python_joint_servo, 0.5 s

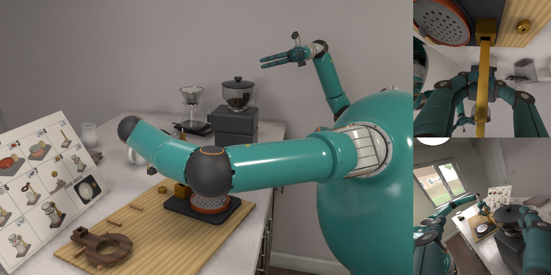R joints 47 52 23 114 -62 75 -89, 400 -195 392, 26 96 -7, 92 -27 -30, 126, tips 0 -75 146, 12 74 147, -12 74 147. L joints 71 81 -58 86 -36 73 15, 487 251 150, 0 -79 -61, 100 2 -2, 12, tips 0 17 145, 12 -12 146, -12 -12 147. Torso joints 477. Base. Camera -140 994 579, 55 -76 -35, -81 -58 -1
right.servo_j([0.820, 0.903, 0.395, 1.992, -1.088, 1.314, -1.551])
right.gripper.move(0.126)
right.move_thumb(0.000, -0.075, 0.146)
right.move_index(0.012, 0.074, 0.147)
right.move_middle(-0.012, 0.074, 0.147)
left.servo_j([1.245, 1.419, -1.007, 1.494, -0.626, 1.274, 0.259])
left.gripper.move(0.012)
left.move_thumb(0.000, 0.017, 0.145)
left.move_index(0.012, -0.012, 0.146)
left.move_middle(-0.012, -0.012, 0.147)
torso.move(0.477)
base.move(0.000, 0.000, 0.000)

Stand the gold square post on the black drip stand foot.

left.servo_j([1.233, 1.416, -1.008, 1.495, -0.627, 1.264, 0.250])
left.gripper.move(0.000)
left.move_thumb(0.000, -0.006, 0.134)
left.move_index(0.012, 0.007, 0.137)
left.move_middle(-0.012, 0.006, 0.138)
